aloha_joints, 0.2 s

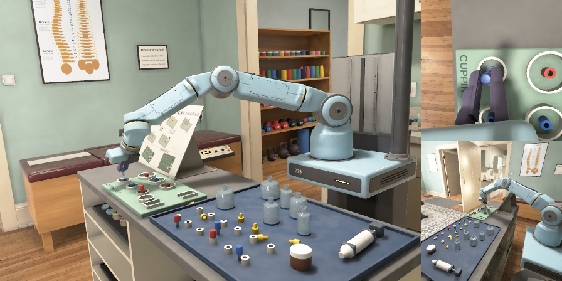R joints 32 68 19 53 -77 62 -109, 706 -396 75, 10 -57 -82, -98 -18 0, 13. Torso joints 520. Base. Camera 1108 762 373, -55 -81 -18, -82 57 -6
[0.557, 1.182, 0.328, 0.922, -1.345, 1.083, -1.911, 0.18, 0.520, 0.000, 0.000, 0.000]

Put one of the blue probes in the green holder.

[0.558, 1.193, 0.325, 0.917, -1.347, 1.073, -1.904, 0.17, 0.520, 0.000, 0.000, 0.000]
